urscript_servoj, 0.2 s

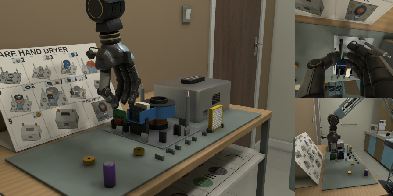R joints -15 38 -7 95 -6 47 92, 765 78 111, 2 -15 -99, 19 -97 15, 16, tips 0 -21 176, 30 19 178, 0 19 178, -30 18 178. Torso joints 522. Camera 14 625 339, 73 -64 -24, -66 -75 -1
servoj([-0.2586, 0.6681, -0.1247, 1.6591, -0.1066, 0.8205, 1.6128])
rq_move(228)
set_thumb([0.000, -0.021, 0.176])
set_index([0.030, 0.019, 0.178])
set_middle([0.000, 0.019, 0.178])
set_ring([-0.030, 0.018, 0.178])
set_torso([0.522])

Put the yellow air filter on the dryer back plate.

servoj([-0.2327, 0.6184, -0.1086, 1.6882, -0.1242, 0.8388, 1.5249])
set_middle([0.000, 0.019, 0.177])
set_ring([-0.030, 0.019, 0.178])
